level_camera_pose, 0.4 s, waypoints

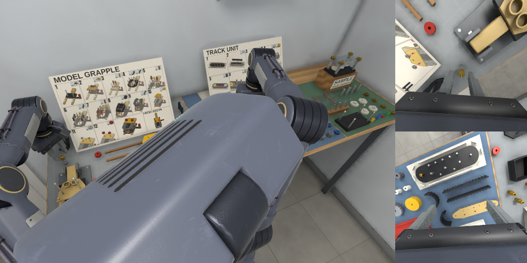R 215 588 655, 0 100 0, -99 0 -14, 110. L -482 691 510, 0 100 0, -37 0 -93, 30. Base. Camera 749, 3 73 68, 100 -4 0
R554647414500600500401500486110 L380673378500600500463500407030 B500500500

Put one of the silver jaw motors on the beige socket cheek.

L379677378500600500463500407000
